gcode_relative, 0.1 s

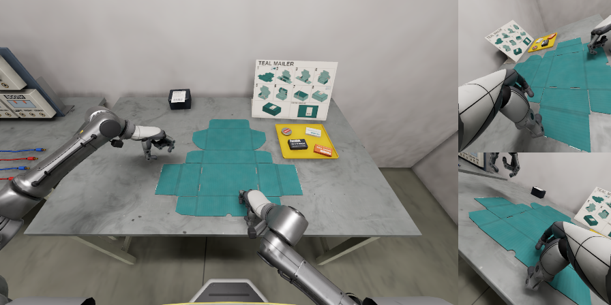R 408 -49 24, 6 28 -96, 96 25 14, 27, tips 15 21 122, 16 81 124, 6 47 80, -11 44 72. L 589 259 126, -11 -12 -99, -60 80 -3, 27, tips 15 -21 122, 17 -80 124, 6 -47 80, -11 -44 71. Base. Head 0 49. Camera 132 2 669, 65 0 -76, 0 -100 0

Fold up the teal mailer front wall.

T1 G91 G1 X0.0 Y0.0 Z0.0 A0.0 B0.0 C0.0 S27.0
T2 G91 G1 X1.0 Y-21.7 Z-8.9 A0.5 B-0.6 C-3.3 S26.9
